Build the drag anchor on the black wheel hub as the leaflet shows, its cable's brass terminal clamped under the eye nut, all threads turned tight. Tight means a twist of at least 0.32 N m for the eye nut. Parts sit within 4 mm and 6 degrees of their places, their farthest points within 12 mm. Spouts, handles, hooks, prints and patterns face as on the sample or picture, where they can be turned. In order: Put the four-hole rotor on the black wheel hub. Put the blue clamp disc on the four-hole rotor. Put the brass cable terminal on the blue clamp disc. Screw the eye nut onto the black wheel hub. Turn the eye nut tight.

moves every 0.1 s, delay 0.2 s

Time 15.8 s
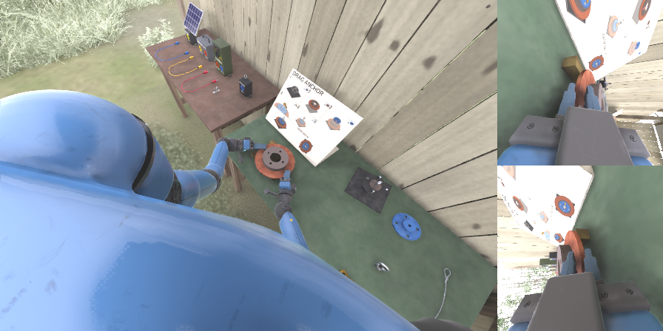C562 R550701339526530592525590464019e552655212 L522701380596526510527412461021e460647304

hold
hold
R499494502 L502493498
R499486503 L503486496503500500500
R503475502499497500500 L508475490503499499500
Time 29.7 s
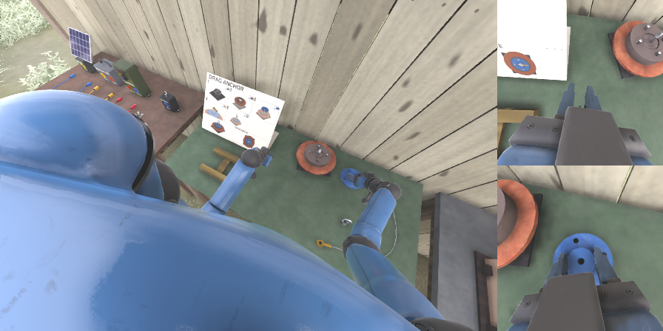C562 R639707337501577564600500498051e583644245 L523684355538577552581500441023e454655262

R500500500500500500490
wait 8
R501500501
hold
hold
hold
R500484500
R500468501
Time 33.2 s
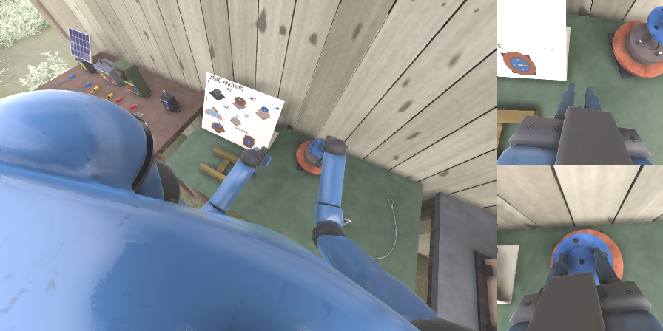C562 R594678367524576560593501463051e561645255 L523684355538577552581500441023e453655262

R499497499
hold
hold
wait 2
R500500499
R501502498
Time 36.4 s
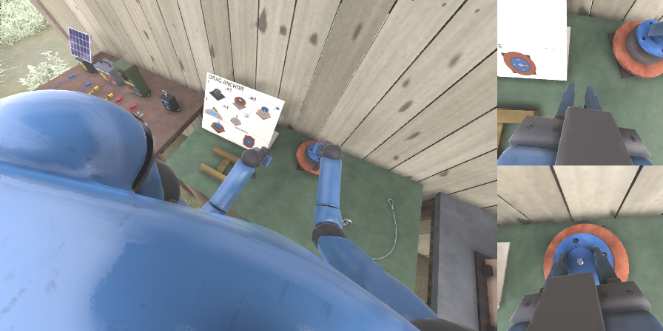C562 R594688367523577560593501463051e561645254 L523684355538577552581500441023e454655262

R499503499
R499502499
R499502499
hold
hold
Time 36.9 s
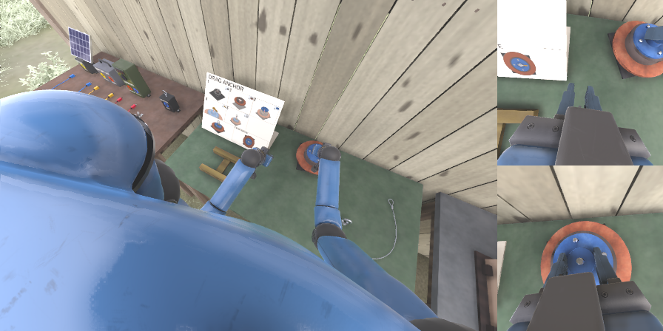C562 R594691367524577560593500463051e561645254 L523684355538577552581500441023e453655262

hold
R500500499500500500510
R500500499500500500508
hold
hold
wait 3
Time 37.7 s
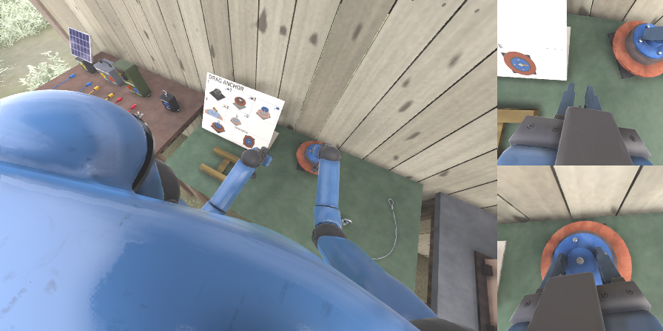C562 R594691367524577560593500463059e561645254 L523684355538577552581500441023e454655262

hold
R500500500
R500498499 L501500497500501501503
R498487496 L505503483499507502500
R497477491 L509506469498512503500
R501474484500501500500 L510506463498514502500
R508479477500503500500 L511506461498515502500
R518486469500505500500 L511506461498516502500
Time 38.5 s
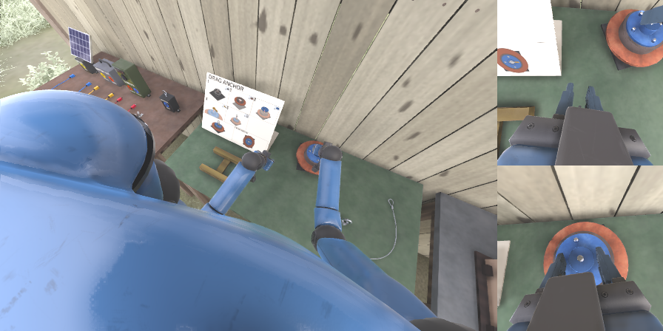C562 R593686365524577560593500463059e560646252 L525686348541578547575501434026e451655259

R525491463499506500500 L511507462498516502500
R529494459499506500500 L511507462499515501500
R530495458500506500500 L511506462499515500500
R529495458500506500500 L511507462499516500500
R528494458500507500500 L511507462499516499500
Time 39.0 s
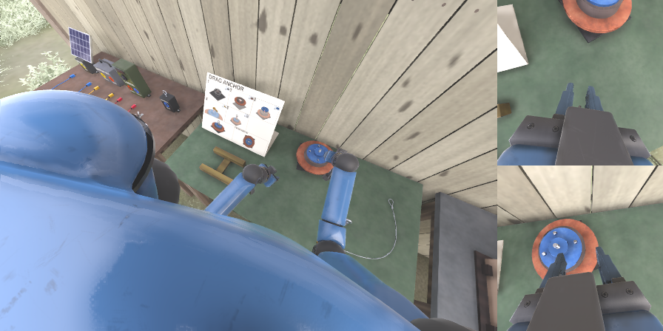C562 R604678347529577557589500455059e561651240 L531690327549581531552501415026e444654254

R529494458500507500500 L510506462500515499500
R529494458500507499500 L510506463500515498500
R529494458500507499500 L510506462500516497500
R527495462500506500500 L510506465500514497500
R517497477 L506503479500508499500
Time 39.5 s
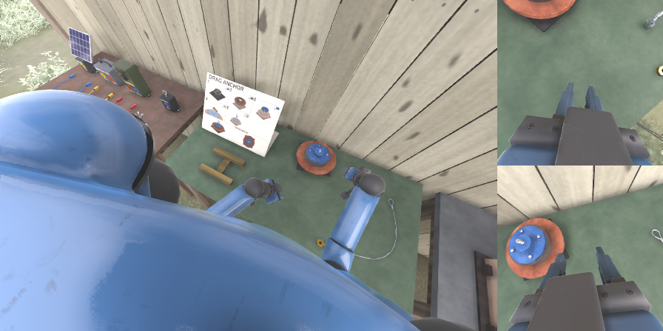C562 R620675324536577553583500444059e559654227 L537693306557580515525500403026e437652253

R505499492 L502500493500503500500
R500500500500501499500
hold
hold
L500500500
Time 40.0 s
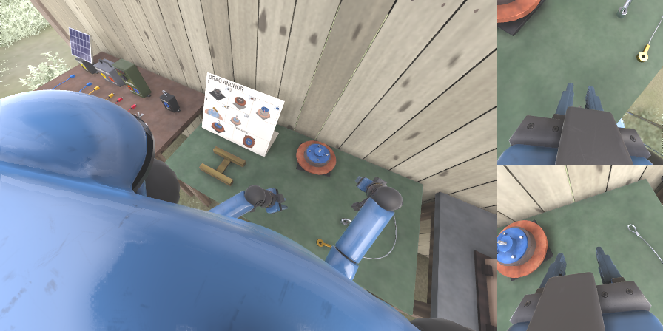C562 R627674313539576552580500439059e558654223 L539695296561579507511501401026e433651254

hold
R501500500
hold
hold
hold
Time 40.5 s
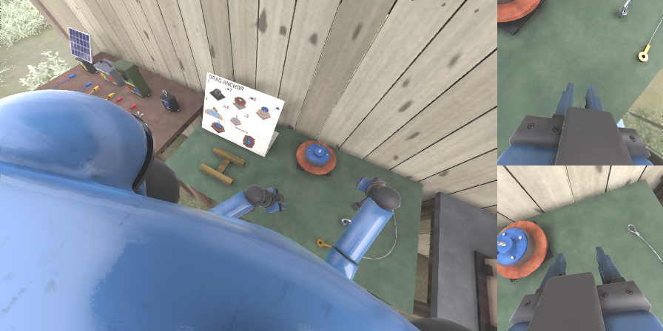C562 R627674313539576551579500439059e558654223 L540695296561579507511500401026e434651254

B499499496
B499495485
B498489469
L502500499500500500500 B496483454
L503500498 B494479443
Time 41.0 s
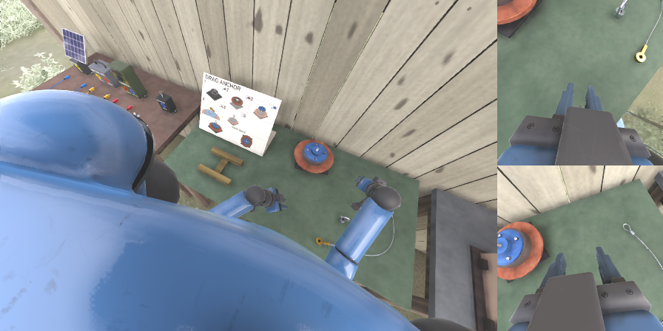C562 R628674313540576551579500439059e559654223 L540695295561579507511500401026e434651252

B494477436
B494476433
B494477434
B494479440
B495483449
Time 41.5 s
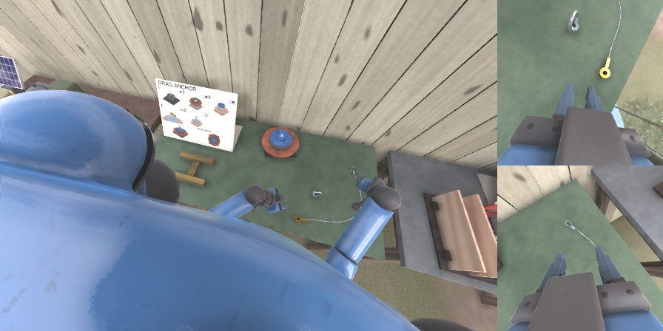C562 R627674313539576551579500439059e556654226 L539695296561579507511500401026e431651253

B497487462
B498492477
hold
hold
L504509504 B500500500
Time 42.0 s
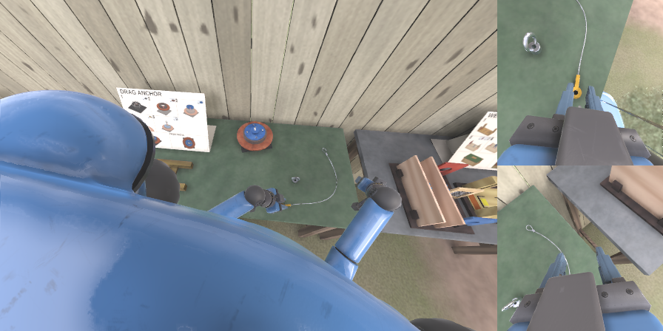C562 R627674313539576552579501439059e557655224 L539695296561579507511500401026e433651254

L511518505
L514519504
L513517503
L511514502
L508512502
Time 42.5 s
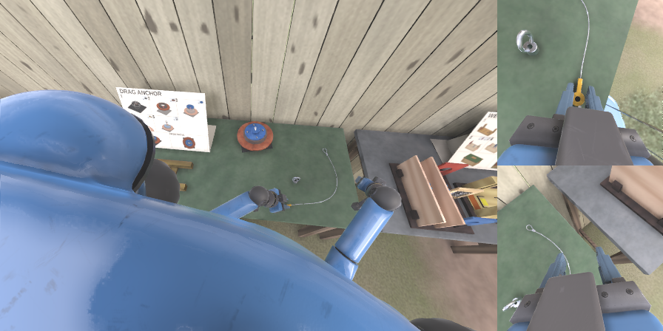C562 R628674313539576551579500439059e558654223 L544702297561579507511500401026e437652256

L507510501
L506509501
L504505501
hold
hold
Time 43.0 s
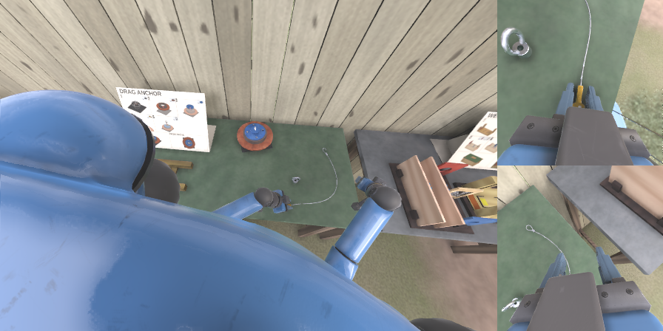C562 R628674313539576551579500439059e558654223 L549708298561579507511500401026e442654258

L500500499500499500474
hold
L499500500500500500500
hold
hold
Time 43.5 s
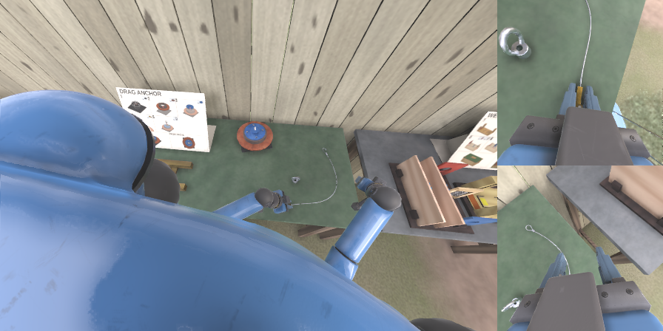C562 R628674313539576551579500439059e558654223 L549708298561579508512500401012e442654259

hold
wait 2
L500484500
L500469501
L502464504
L506464509
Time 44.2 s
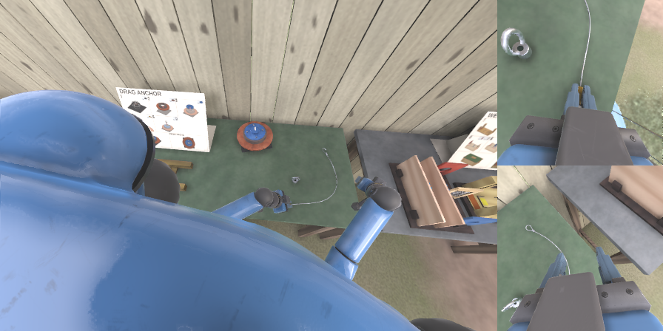C562 R628674313539576551579500439059e558654223 L549706298561579507512500401010e442654258

L511465518
L516466526
L519466531
L519467534
L517469535
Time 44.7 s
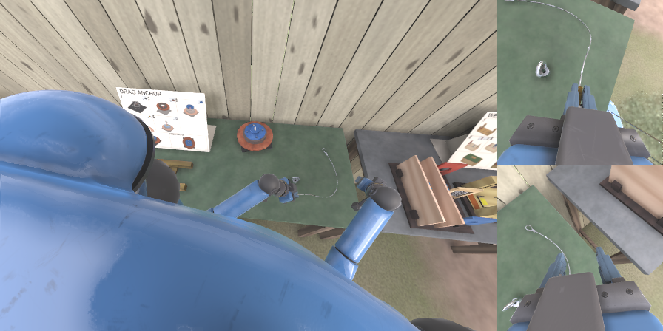C562 R628674313539576551579500439059e558654223 L553686306561579507512500401010e450655262

L514472535
L509475536
L504480536
L498485537500499500500
L492489539
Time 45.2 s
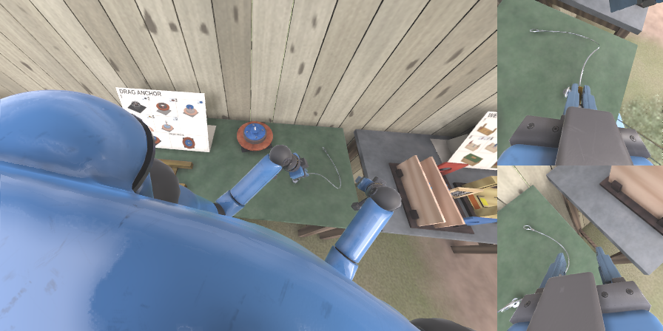C562 R627674313539576551579500439059e558654223 L562670325561579507512500401010e468654275

L486494541501499500500
L481498541
L477502541500499500500
L473506541500498500500
L472507542
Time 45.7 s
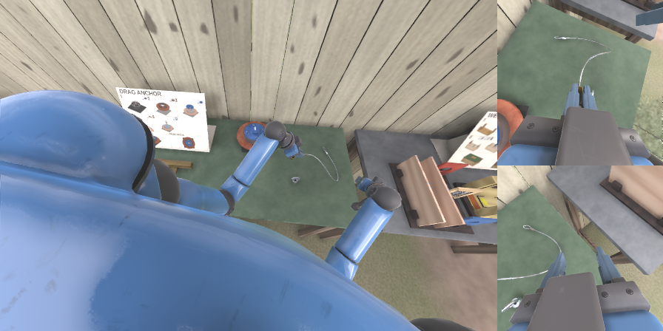C562 R627674313539576551579500439059e558654223 L556665347561579508513500401010e474651287

L471507543
L471506543
L472506542500498500500
L472507542
L471507542
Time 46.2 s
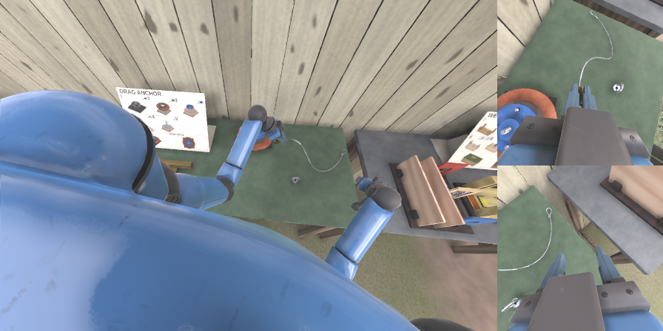C562 R628674313539576551579500439059e558654223 L541669371561579509514500401010e472648298

L471506542501499501500
L472506542501498501500
L474507539
L477509534
L485514522
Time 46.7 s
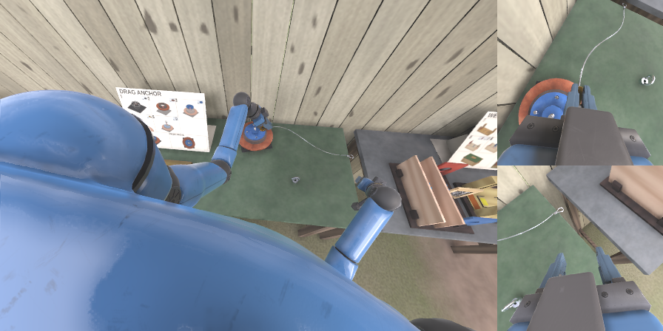C562 R628674313539576551579500439059e558654223 L526673395561579510516500401010e469641313

L493517509500499500500
L498511501
L500503499
hold
hold
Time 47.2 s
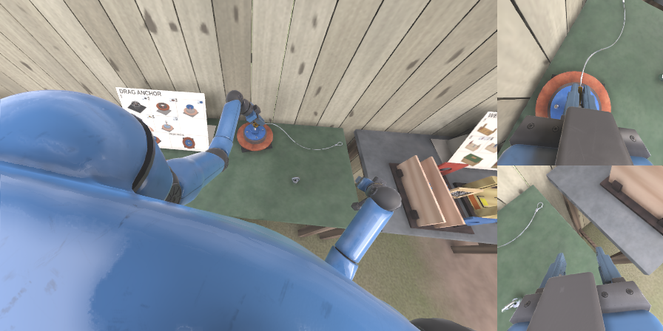C562 R628674313539576551579500439059e558654222 L519680405561579511518500402010e467636320

L500499500
hold
L499501500
L498503499500501500500
L498504499
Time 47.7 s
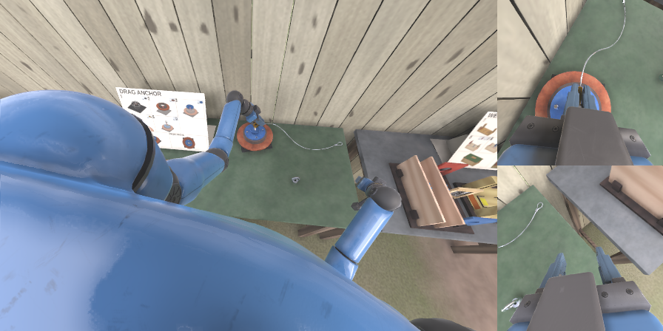C562 R628674313539576551579500439059e558654223 L519680405560579511518500402010e468636320

L498504500
L499505500
L500504500
L499502501
L499501501
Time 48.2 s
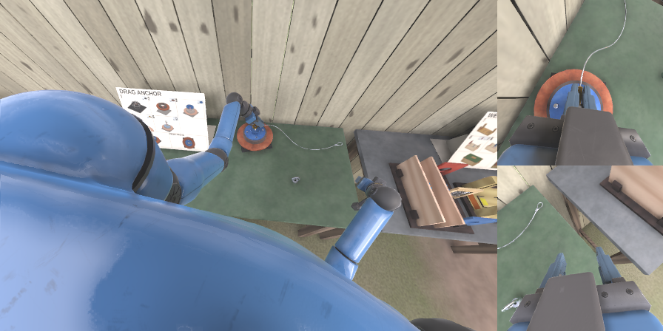C562 R628674313539576551579500439059e558654223 L518683405561579510517500401010e467636321

L499500499
L500501498
L501501498
L502500500
L502499501
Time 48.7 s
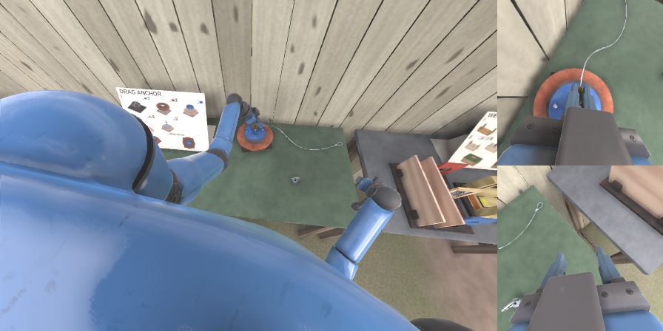C562 R628674313539576551579500439059e558654223 L518683405560579510517500401010e467636320

L501499502
L501501502500500500500
L501504501
L501505501
L500505500
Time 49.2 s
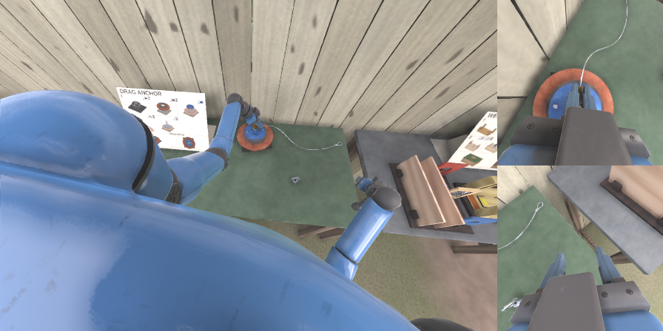C562 R628674313539576551579500439059e558654223 L518684405560579510517500401010e468636321

L500504500
L500505500
L500504500
L500503500
L500502500
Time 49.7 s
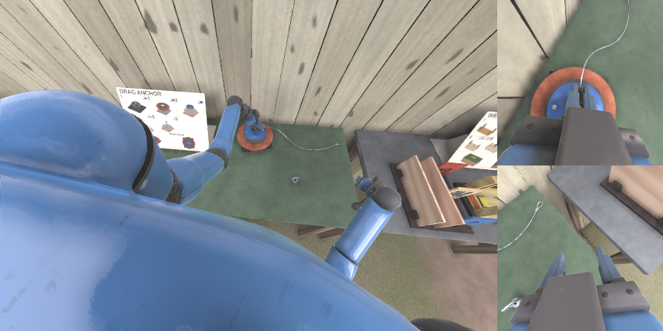C562 R628674313539576551579500439059e558654223 L518687405560579510517500401010e467636321

hold
hold
L500501500500500500516
hold
hold
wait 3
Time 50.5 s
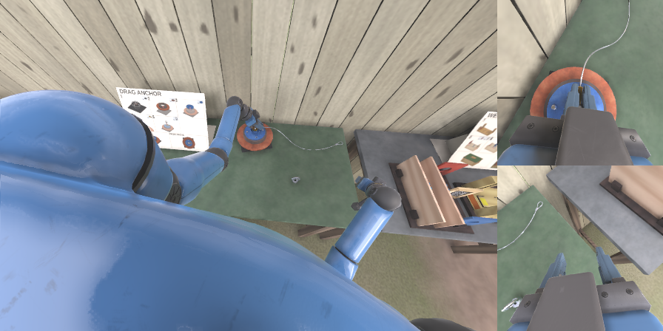C562 R628674313539576551579500439059e558654223 L518688405560579510517500401017e467636321

hold
hold
hold
hold
L500500502
L499500504
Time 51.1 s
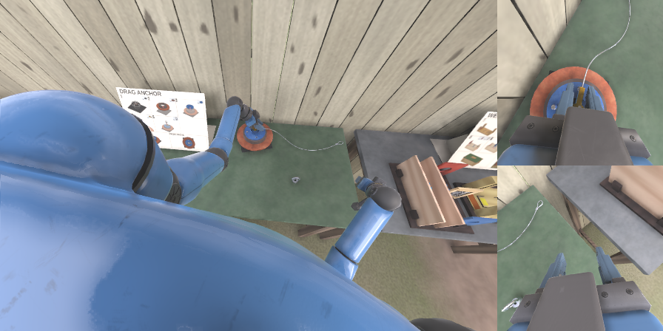C562 R628674313539576551579500439059e558654223 L518688405560579510517500401026e467636321

L499499504
L499499504
L499500504
hold
L501499497
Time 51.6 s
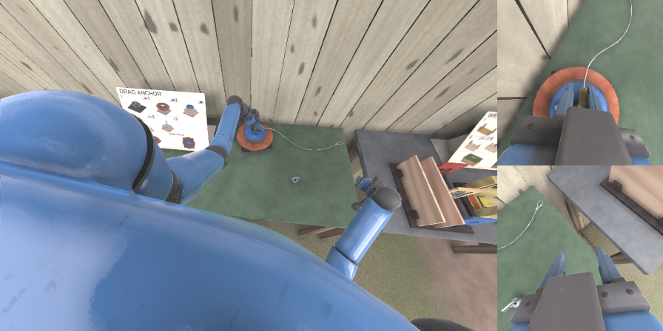C562 R628674313539576551579500439059e558654223 L517688407560579510517500401026e467634323

L501499494
L501500495
hold
hold
hold
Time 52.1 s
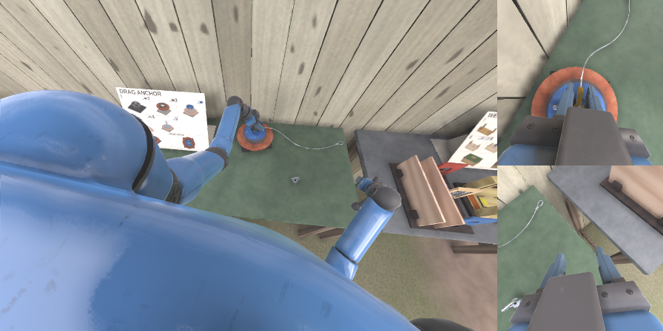C562 R628674313539576551579500439059e558654223 L518688406560579510517500401026e467635322

L495486499
L492474497500500501508
L497476489500501503500
L506484480500501504500
L516495469499502507500
L524503460499503510500
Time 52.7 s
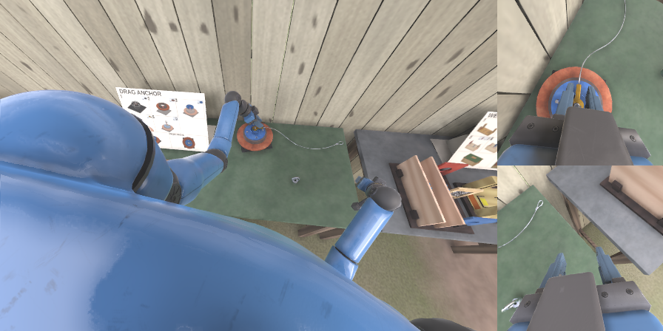C562 R628674313539576551579500439059e558654223 L516680404559580510517500401026e467637319

L528506457500503512500
L529506456499502512500
L528506456499502511500
L527506456499503511500
L527506456499503511500
